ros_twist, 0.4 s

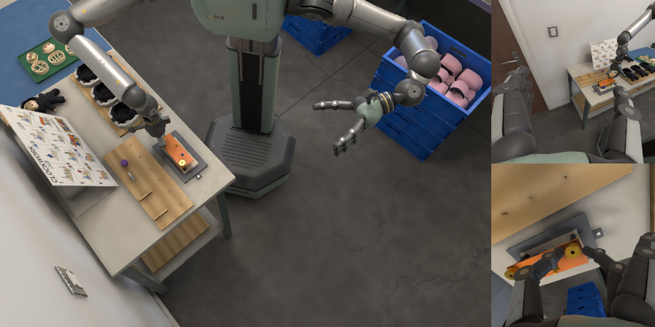R 405 -245 884, 0 0 -100, -82 -57 0, 29, tips 0 -24 145, 23 100 131, 0 22 146, -23 102 130. L 438 344 1270, 52 -82 -25, -86 -51 -10, 126, tips 0 76 145, 23 -74 147, 0 -74 147, -23 -74 147. Base. Camera 1008 266 2175, -41 -12 -91, -24 97 -1

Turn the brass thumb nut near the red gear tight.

right_twist: {linear: {x: 0.000, y: 0.000, z: 0.000}, angular: {x: -0.01, y: 0.01, z: 2.01}}
right_gripper: {position: 0.029}
right_thumb: {thumb_x: 0.000, thumb_y: 0.000, thumb_z: 0.000}
right_index: {index_x: 0.000, index_y: 0.000, index_z: 0.000}
right_middle: {middle_x: 0.000, middle_y: 0.000, middle_z: 0.000}
right_ring: {ring_x: 0.000, ring_y: 0.000, ring_z: 0.000}
left_twist: {linear: {x: 0.000, y: 0.000, z: 0.000}, angular: {x: 0.00, y: 0.00, z: 0.00}}
left_gripper: {position: 0.126}
left_thumb: {thumb_x: 0.000, thumb_y: 0.000, thumb_z: 0.000}
left_index: {index_x: 0.000, index_y: 0.000, index_z: 0.000}
left_middle: {middle_x: 0.000, middle_y: 0.000, middle_z: 0.000}
left_ring: {ring_x: 0.000, ring_y: 0.000, ring_z: 0.000}
cmd_vel: {linear: {x: 0.000, y: 0.000}, angular: {z: 0.000}}
